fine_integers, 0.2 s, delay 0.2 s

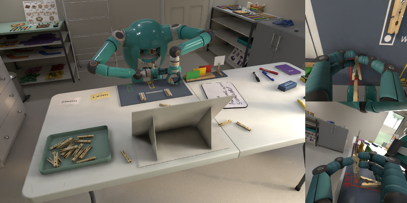R 419 81 815, 1 100 0, 93 -1 37, 8, tips 0 -13 129, 12 12 130, -12 12 130. L 521 77 751, 1 0 -100, -2 -100 0, 3, tips 0 12 129, 12 -8 130, -12 -9 130. Base. Camera 1668 -340 1451, -80 18 -57, 24 97 -3
41859,8123,81467,-10102,-14797,-14904,808,0,-1348,12894,1151,1174,12985,-1152,1166,12977,52140,7665,75104,31404,-296,128,296,0,1166,12914,1152,-761,12964,-1152,-920,13034,0,0,0

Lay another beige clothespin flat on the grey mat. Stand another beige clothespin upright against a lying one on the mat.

41927,8191,80616,-10100,-14926,-15061,0,0,366,11717,1151,-330,12083,-1152,-346,12069,51871,7831,74604,31401,-513,123,0,0,64,12243,1151,41,12523,-1151,200,12391,6,-15,1
